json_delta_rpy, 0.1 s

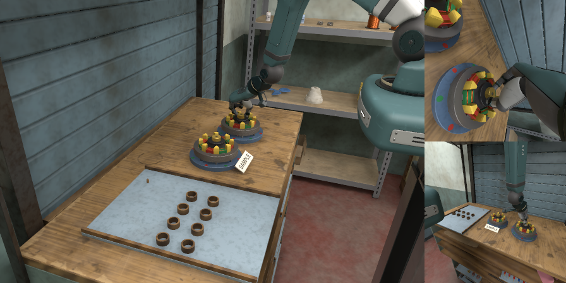R 506 -314 84, -4 -43 -90, 100 -8 0, 10, tips 13 29 124, 15 65 124, 7 43 68. Base. Camera 271 846 571, 25 -85 -46, -95 -30 3

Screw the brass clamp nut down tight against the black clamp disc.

{"arm": {"position": {"x": 0.0, "y": -0.5, "z": 0.0}, "rotation": {"roll": 3.5, "pitch": -0.4, "yaw": -3.6}, "grip": 0.00, "thumb": {"thumb_x": 0.3, "thumb_y": 1.4, "thumb_z": -0.9}, "index": {"index_x": 0.2, "index_y": -1.6, "index_z": -0.6}, "middle": {"middle_x": 0.0, "middle_y": 0.0, "middle_z": -1.4}}}
